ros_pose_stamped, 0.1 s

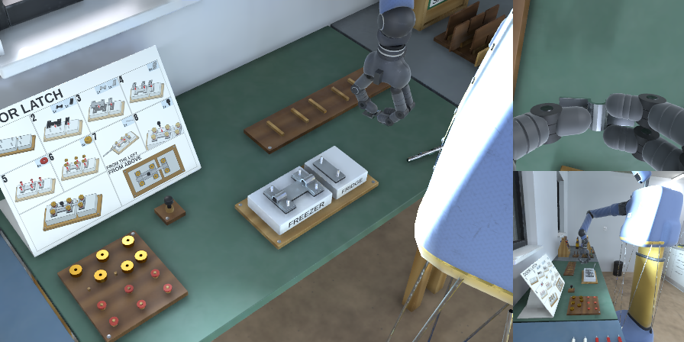R 431 -458 61, 1 1 -100, -99 11 -1, 11, tips 0 -18 159, 15 15 160, -15 15 160. Base. Camera 49 766 1111, 36 -61 -71, -86 -52 1
pose: {position: {x: 0.4309, y: -0.4576, z: 0.0608}, orientation: {x: -0.667, y: 0.745, z: 0.000, w: 0.004}}
gripper: {position: 0.0111}
thumb: {thumb_x: 0.0000, thumb_y: -0.0182, thumb_z: 0.1590}
index: {index_x: 0.0152, index_y: 0.0154, index_z: 0.1604}
middle: {middle_x: -0.0152, middle_y: 0.0154, middle_z: 0.1603}
base: {forward: 0.0000, left: 0.0000, turn_left: 0.000}

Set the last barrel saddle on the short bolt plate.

pose: {position: {x: 0.4348, y: -0.4218, z: 0.0939}, orientation: {x: -0.655, y: 0.756, z: -0.002, w: 0.002}}
gripper: {position: 0.0000}
thumb: {thumb_x: 0.0000, thumb_y: -0.0104, thumb_z: 0.1547}
index: {index_x: 0.0152, index_y: 0.0094, index_z: 0.1579}
middle: {middle_x: -0.0152, middle_y: 0.0094, middle_z: 0.1573}
